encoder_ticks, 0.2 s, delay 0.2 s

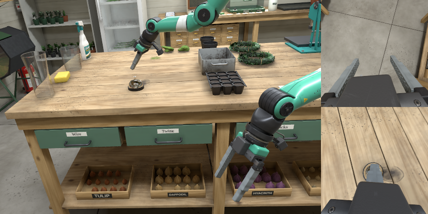R joints 42 30 58 0 -53 0, 406 -568 115, 42 -38 -83, -67 -74 0, 0. L joints 0 -8 85 0 -48 0, 329 200 2, 48 0 -88, 0 -100 0, 80. Torso joints 471. Base. Camera 619 634 498, -24 -86 -45, -95 30 -7
2529,2386,2704,2049,1443,2049,0,2048,1958,3012,2048,1500,2048,80,471,0,0,2048

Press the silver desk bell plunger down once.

2528,2391,2640,2049,1501,2049,0,2048,1959,3011,2048,1501,2048,80,471,0,0,2048
